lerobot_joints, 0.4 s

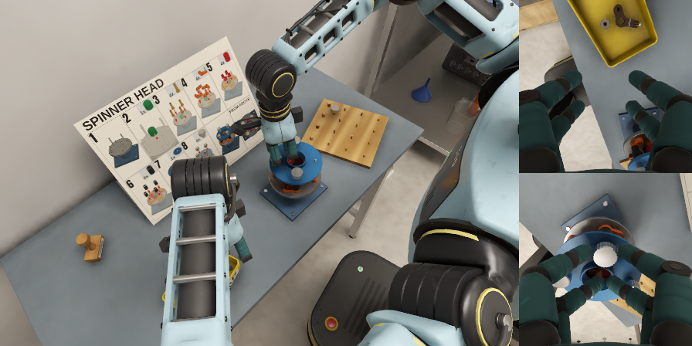R joints 119 3 -117 87 124 -74 112, 424 28 163, -6 -6 -100, 75 -67 0, 25, tips 19 -20 130, 19 21 131, -19 8 126, -19 -8 126. L joints 128 72 -122 125 -79 87 25, 386 275 175, 0 0 -100, 91 -42 0, 46, tips 19 31 131, 19 -31 131, -19 -32 131, -19 31 131. Torso joints 664. Base. Camera 184 406 739, 36 -44 -82, -82 -57 -5
{"right_j1.pos": 118.9, "right_j2.pos": 3.4, "right_j3.pos": -116.6, "right_j4.pos": 87.2, "right_j5.pos": 124.0, "right_j6.pos": -74.3, "right_j7.pos": 112.3, "right_grip.pos": 22, "right_thumb_x.pos": 18.5, "right_thumb_y.pos": -20.5, "right_thumb_z.pos": 129.9, "right_index_x.pos": 18.6, "right_index_y.pos": 20.6, "right_index_z.pos": 130.9, "right_middle_x.pos": -18.6, "right_middle_y.pos": 8.3, "right_middle_z.pos": 126.1, "right_ring_x.pos": -18.6, "right_ring_y.pos": -8.4, "right_ring_z.pos": 126.3, "left_j1.pos": 128.0, "left_j2.pos": 71.7, "left_j3.pos": -122.4, "left_j4.pos": 125.2, "left_j5.pos": -78.7, "left_j6.pos": 86.7, "left_j7.pos": 25.1, "left_grip.pos": 41, "left_thumb_x.pos": 19.1, "left_thumb_y.pos": 30.8, "left_thumb_z.pos": 130.8, "left_index_x.pos": 18.6, "left_index_y.pos": -31.5, "left_index_z.pos": 131.1, "left_middle_x.pos": -18.6, "left_middle_y.pos": -31.6, "left_middle_z.pos": 131.2, "left_ring_x.pos": -18.6, "left_ring_y.pos": 31.5, "left_ring_z.pos": 131.3, "t1.pos": 663.8, "forward.pos": 0.0, "left.pos": 0.0, "turn_left.pos": 0.0}

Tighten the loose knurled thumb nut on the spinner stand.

{"right_j1.pos": 114.1, "right_j2.pos": 5.7, "right_j3.pos": -110.4, "right_j4.pos": 88.9, "right_j5.pos": 112.2, "right_j6.pos": -77.9, "right_j7.pos": 50.2, "right_grip.pos": 25, "right_thumb_x.pos": 18.5, "right_thumb_y.pos": -22.6, "right_thumb_z.pos": 131.0, "right_index_x.pos": 18.6, "right_index_y.pos": 22.4, "right_index_z.pos": 130.9, "right_middle_x.pos": -18.6, "right_middle_y.pos": 20.2, "right_middle_z.pos": 130.3, "right_ring_x.pos": -18.6, "right_ring_y.pos": -20.3, "right_ring_z.pos": 130.6, "left_j1.pos": 128.0, "left_j2.pos": 71.7, "left_j3.pos": -122.4, "left_j4.pos": 125.2, "left_j5.pos": -78.7, "left_j6.pos": 86.7, "left_j7.pos": 25.2, "left_grip.pos": 41, "left_thumb_x.pos": 19.1, "left_thumb_y.pos": 30.6, "left_thumb_z.pos": 130.4, "left_index_x.pos": 18.6, "left_index_y.pos": -31.6, "left_index_z.pos": 131.1, "left_middle_x.pos": -18.6, "left_middle_y.pos": -31.9, "left_middle_z.pos": 130.7, "left_ring_x.pos": -18.6, "left_ring_y.pos": 32.0, "left_ring_z.pos": 131.4, "t1.pos": 663.8, "forward.pos": 0.0, "left.pos": 0.1, "turn_left.pos": 0.0}
